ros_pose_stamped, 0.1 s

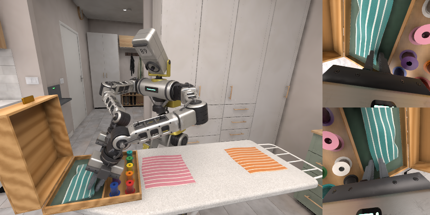R 521 95 906, 47 -14 -87, 71 -52 47, 15. L 604 212 906, 34 -34 -88, -71 52 -47, 15. Base. Camera 776 658 1310, -73 -63 -26, -66 75 2
right_pose: {position: {x: 0.5211, y: 0.0952, z: 0.9065}, orientation: {x: 0.853, y: 0.454, z: 0.182, w: 0.179}}
right_gripper: {position: 0.0149}
left_pose: {position: {x: 0.6039, y: 0.2118, z: 0.9059}, orientation: {x: -0.431, y: 0.868, z: -0.234, w: 0.079}}
left_gripper: {position: 0.0150}
base: {forward: 0.0000, left: 0.0000, turn_left: 0.000}

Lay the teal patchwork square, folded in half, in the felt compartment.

right_pose: {position: {x: 0.5142, y: 0.1011, z: 0.9085}, orientation: {x: 0.854, y: 0.455, z: 0.181, w: 0.176}}
right_gripper: {position: 0.0157}
left_pose: {position: {x: 0.5982, y: 0.2160, z: 0.9070}, orientation: {x: -0.431, y: 0.869, z: -0.232, w: 0.077}}
left_gripper: {position: 0.0158}
base: {forward: -0.0001, left: 0.0001, turn_left: 0.000}
